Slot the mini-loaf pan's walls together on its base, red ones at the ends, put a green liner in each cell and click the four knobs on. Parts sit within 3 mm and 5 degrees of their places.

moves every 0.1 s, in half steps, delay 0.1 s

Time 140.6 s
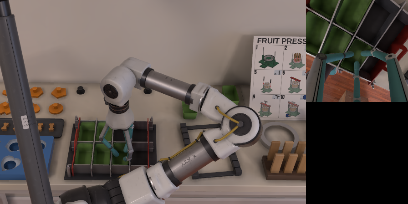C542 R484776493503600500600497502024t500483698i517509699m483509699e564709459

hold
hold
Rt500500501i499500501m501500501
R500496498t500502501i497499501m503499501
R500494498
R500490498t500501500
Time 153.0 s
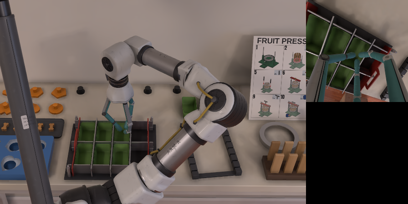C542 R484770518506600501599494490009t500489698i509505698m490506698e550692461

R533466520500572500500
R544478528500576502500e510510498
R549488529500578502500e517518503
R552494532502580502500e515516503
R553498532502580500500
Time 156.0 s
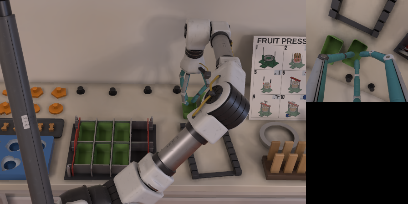C542 R540771554499600500400499499016t500486699i513507699m488507699e552695464

hold
hold
hold
R497512496500500498500
R497526496
R498536498
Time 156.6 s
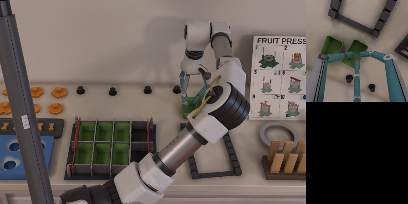C542 R540772554500600500400500499016t500486699i513507699m488507699e552696464

R500532498
R500520498
hold
hold
hold
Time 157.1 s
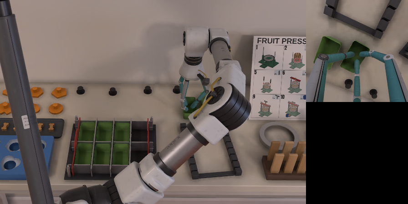C542 R540778554500600500400500499016t500486699i513507699m488507699e553697465

hold
Rt500497500i503501500m497501500
hold
Rt500497500i503502500m497502500
Rt500497500i503502500m497502500
Rt500497500i503502500m497502500
Rt500496501i503503501m497503501
R499498496t500495501i504504501m496504501
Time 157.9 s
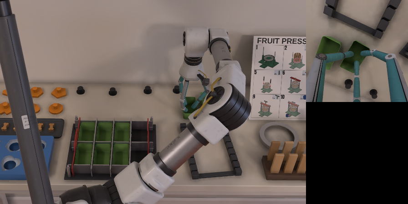C542 R540778554500600500400500499025t500482699i517509699m483509699e553697465

Ri503505501m497505501
hold
Ri503505501m497505501
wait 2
R498478498
R498454498
R497420496
R496394491
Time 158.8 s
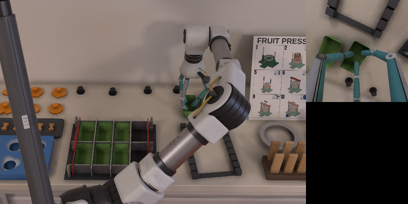C542 R540773554500600500400500499025t500483699i518509699m482509699e552695464

R485378478e487486497
R472376463e491488486
R457396437
R442420416e508492451
R428448398e523502442
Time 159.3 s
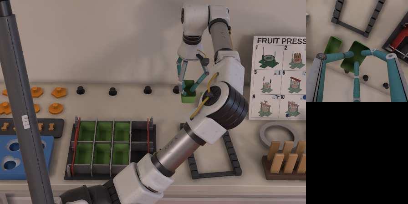C542 R534751547500600500400500499026t500483698i518509699m481510699e550691457

R423470391e526508438
R420486388
R418494386e527516441
R417496384498498502500e532524448
R419498384e529524451
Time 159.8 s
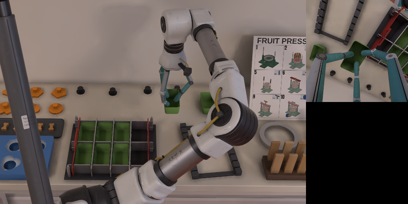C542 R519748524500600501400500499026t500483698i518509699m481510699e555693443

R419498384e516514450
R417500384e518518460
R418510386e525526472
R423526391e526528476
R434552407
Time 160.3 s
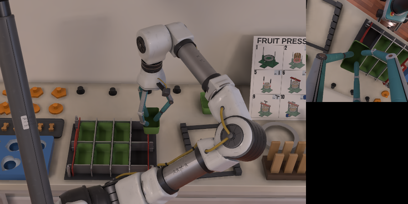C542 R502750502500600500400500498026t500483698i518509699m481510699e559696434

R448572423
R465576450
R480566471
R491542486
hold
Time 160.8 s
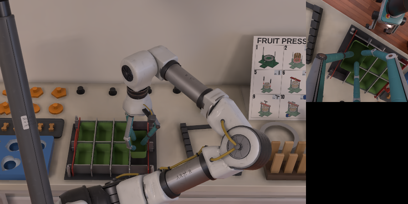C542 R496763492500600500400500498026t500483698i518509699m481510699e562700432

hold
hold
hold
R502506500500500502500
R506516501501502504500
R506530501
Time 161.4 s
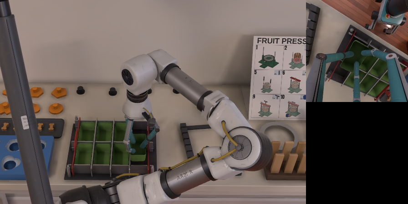C542 R496764492499600500400499498026t500483698i518509699m481510699e563701431

R506540499
R502546498
R500546498
R500540498
R497530496
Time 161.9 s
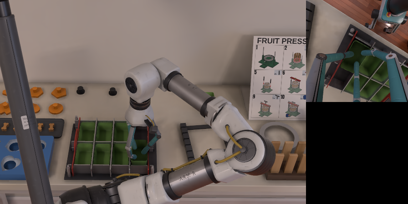C542 R497773492498600500400498499026t500483698i518509699m481510699e565705433

R497518496
hold
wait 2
R500498498t500500501i498500500m502500500
R500496498t500502501i496499500m504499500
hold
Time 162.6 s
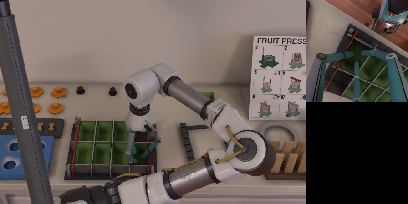C542 R496776492498600500400498499025t500483699i518510699m482510699e566705433

R500492498i496498500m504498500
R498474498t500503499i497498499m503498499
R500454500t500506498i494496498m507496498e498496502
R508430509t500501500i499500500m501500500e494492501
R521420522t500502499i496498499m504498499
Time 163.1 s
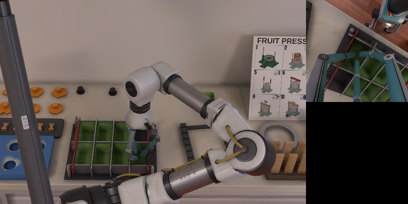C542 R497772492498600500400498499010t500489698i510506698m490506698e565704432

R543432548500498500500t500496501i502501501m498501501
R562454573t500497501i502501501m498501501
R580476594
R591490606
R596496609
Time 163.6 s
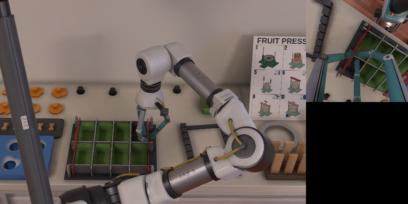C542 R507762505497600500400497498015t500485699i512507699m488507699e565705437

R596498611501500496500
R596498611
R596498611501498496500
R596498611e496512572
R596498611
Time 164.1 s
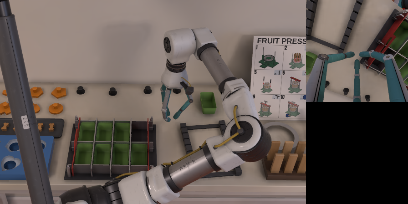C542 R527762528498600499400498497015t500485699i512507699m488507699e565706450

R596498611
R596498611
R596498609504500497500
R593500607504498497500
R583516595
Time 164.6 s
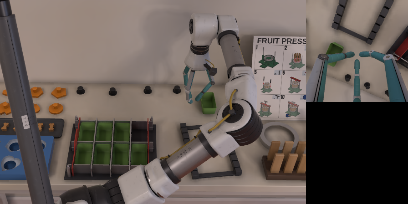C542 R546762551498600499400498497015t500485699i512507699m488507699e560706466

R569534580
R545548552
R524552528
R508538509
hold
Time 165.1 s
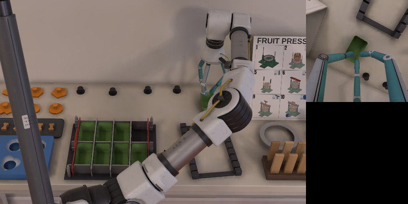C542 R558770565499600499400499496015t500485699i512507699m488507699e558710475

R500506498
hold
hold
R499512496500500498500
R499526496
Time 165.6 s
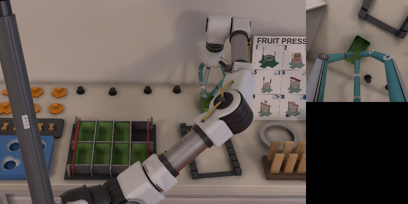C542 R558772565499600500400499496015t500485699i512507699m488507699e559710475

R499534496
R499532496
R499520496
hold
R497502496
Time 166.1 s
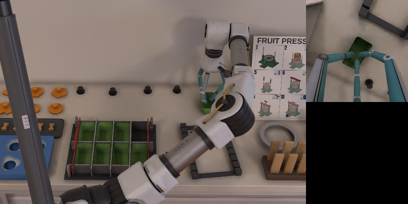C542 R558778565500600500400500496015t500485699i512507699m488507699e560713474

hold
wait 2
Rt500498500i503501500m498501500
hold
Rt500498500i503502500m497501500
Rt500497500i503502500m497501500
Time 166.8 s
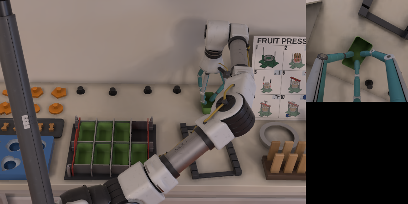C542 R558778565500600500400500496021t500483699i515509699m485508699e560713474

Ri503502500m497502500
Rt500497500i503502500m497502500
Ri504503501m497503500
Rt500496501i504504501m497504501
Rt500495501i503505501m497505501
Rm497505501
Ri502505501
Rm497505501
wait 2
R499476496
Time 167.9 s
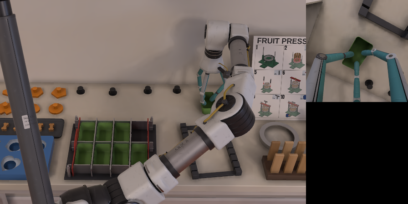C542 R558778565500600500400500496025t500483698i519510699m482509699e560713474

R499452496
R497416496
R493390493
R483372485
R466370474e464458503
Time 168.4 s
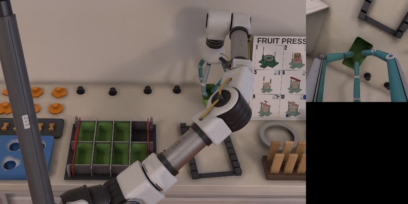C542 R557763564500600500400500496025t500483698i519510699m482509699e556706475

R440386457
R418412439500502500500
R399442427
R389468418
R385486415
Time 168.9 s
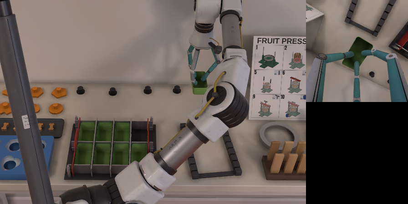C542 R542746553500600500400500497025t500483698i519510699m482509699e553698467

R384494413
R384496413
R382496412500502502500e505494464
R382498412e502492469
R382502414
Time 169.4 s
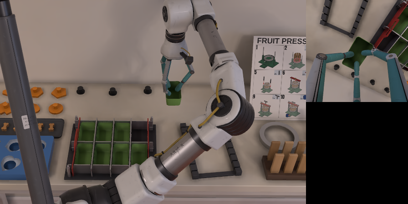C542 R518746537500600501400500498025t500483698i519510699m482509699e554695456

R387514415498500502500
R391530418
R406560431
R428582447
R454584464
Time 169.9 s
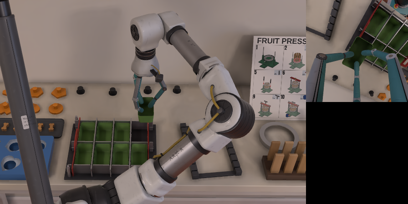C542 R498754522500600500400500498025t500483698i519510699m482509699e553693451

R476572480
R490546490
R495522495
hold
hold
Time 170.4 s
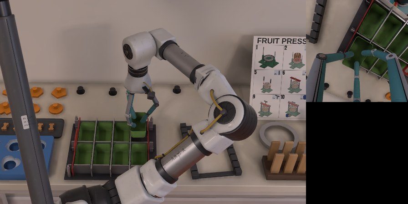C542 R495764520499600500400499498025t500483698i519510699m482509699e555695452

hold
R504506497500500502500
R506516499501500504500
R508530498
R504540499
R502546498
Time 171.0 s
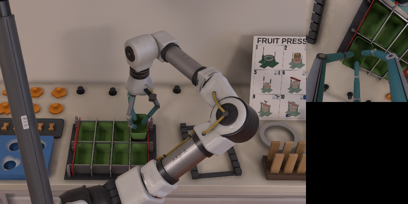C542 R496767520498600500400498498025t500483698i519510699m482509699e558698453

R500546498500500500500e516526519
R499540496
R499530496
R500518498
hold
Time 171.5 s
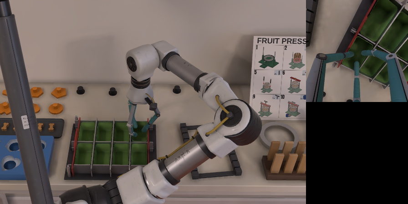C542 R496776520498600500400498498025t500483698i519510699m482509699e560701455

hold
hold
hold
Rt500502501i496498500m504499500
hold
Ri496498500
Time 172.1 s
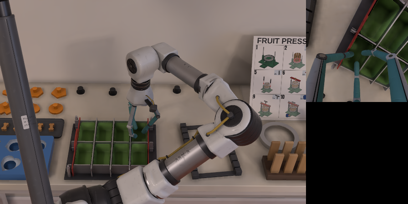C542 R496776520498600500400498498023t500484699i517510699m483510699e560701455

Ri499500500m500499500
Rt500505498i494497498m505497498
Rt500500501i498499500m501499500
Rt500501500i498499500m502499500
Rt500503499i496497499m504498499
R497486496t500492500i506504501m494503501
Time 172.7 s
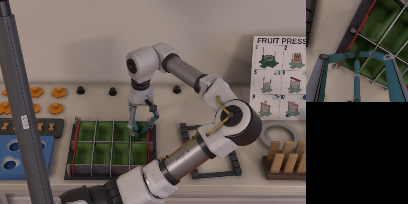C542 R496777520498600500400498498014t500487699i512507699m488507699e560701455

R497466496t500488501i509506501m491505501
R495448503502496500500
R489438517504490499500i504502500
R480446541505486497500
R466464572507480496500
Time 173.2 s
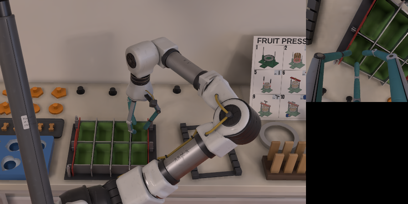C542 R495769521498600501400498495033t500477700i520512699m480511699e557698455

R453482597509478496500
R444492616511474496500
R441496622511474496500e430480598
R440496627513474495500e438502607
R440498627514474497500e440510604
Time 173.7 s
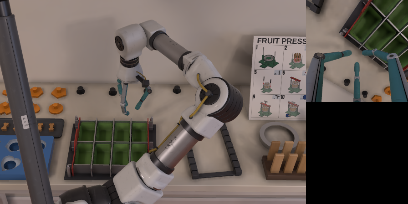C542 R486766543500600506402502479033t500477700i520512699m480511699e543691472

R442500626514474497500e444522605
R444498624514474497500e443526599
R443498622514474499500e445534599
R449508610512476500500e451540590
R459522588512480500500e465538570
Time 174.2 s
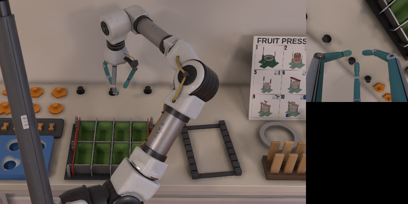C542 R474766569501599515408506462033t500477700i520512699m480511699e531696491

R471536559510484500500
R484546530
R492542512
R498528500
hold
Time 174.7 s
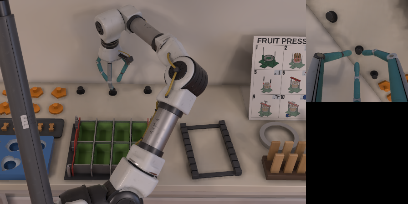C542 R470774579499598519412508454033t500477700i520512699m480511699e529700497

R499502496
hold
hold
R499514496
R499528496
R499538496500500498500
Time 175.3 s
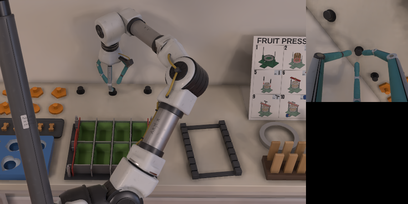C542 R470776579499598519412508454033t500477700i520512699m480511699e530701497

R500536498
R497524496
hold
hold
hold
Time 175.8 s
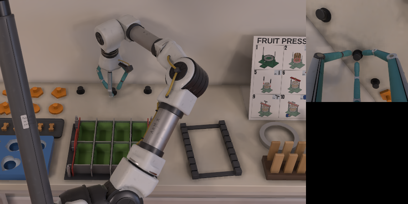C542 R470782579500598519412509454033t500477700i520512699m480511699e530702498

hold
R500496498t500505500i496498500m504498500
hold
Rt500505500i496498500m504498500
Rt500505500i496497500m504498500
Rt500505500i496497500m504498500
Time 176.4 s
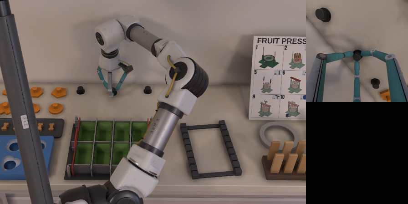C542 R470782579500598519412509454021t500483700i515509699m485509699e530702498

Rt500505500i496498500m504498500
Rt500502499i498499499m501499499
Rt500509496i488493495m511493495
Rt500517493i478487490m521487490
Rt500522491i473484487m527484487
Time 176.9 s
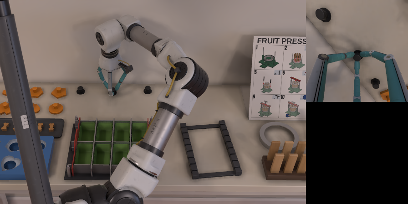C542 R470782579500598519412509454016t500487699i513508699m487508699e530702498

Rt500521492
Ri474484488
Rm527484488
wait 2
R499478494
R496456491
R485428475
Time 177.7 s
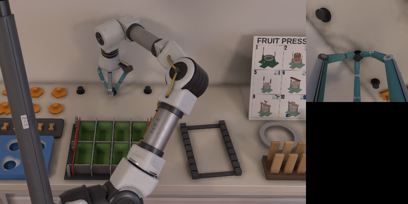C542 R470781579500598519412509454015t500487698i512508699m487508699e530701498

R472412453
R457416427e500480480
R444428405e507488482
R437450392e507488482
R434468385e500482480
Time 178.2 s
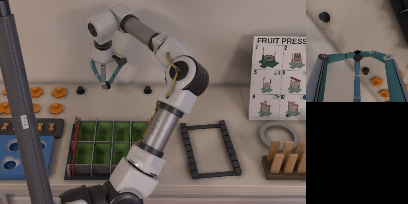C542 R463766568500598519412509454015t500487698i512508699m487508699e530696492

R430480379e499486484
R430490378e496492493
R431496381e493490493
R436498387e486486493
R445496403e488492500
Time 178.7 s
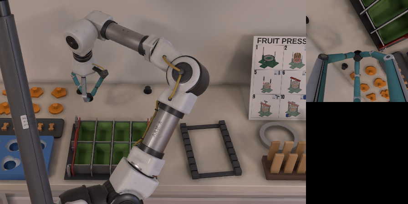C542 R449763544500598520412509454015t500487698i512508699m487508699e529692488

R459498427e492504512
R475498456t500519493m527485487e497512517
Re501512514
hold
R497496495498500500500
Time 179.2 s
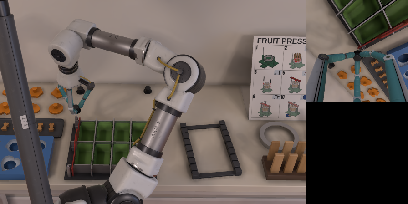C542 R443763533500598519412509454015t500487698i512508699m487508698e527692489

hold
hold
R497510496
R497522496
R497530496
